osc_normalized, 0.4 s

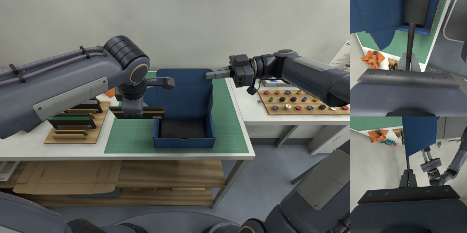R 508 -112 1058, 0 99 -17, -100 0 0, 2. L 412 116 998, 33 11 -94, -94 0 -33, 11. Base. Head 0 49. Camera 50 0 1378, 66 0 -75, 0 -100 0

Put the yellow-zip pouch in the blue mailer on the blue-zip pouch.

[0.002, -0.003, -0.001, 0.000, 0.000, 0.000, 0.99, 0.060, -0.620, -0.062, -0.004, -0.198, 0.003, 0.83, 0.000, 0.000, 0.000, 0.000, 0.000]
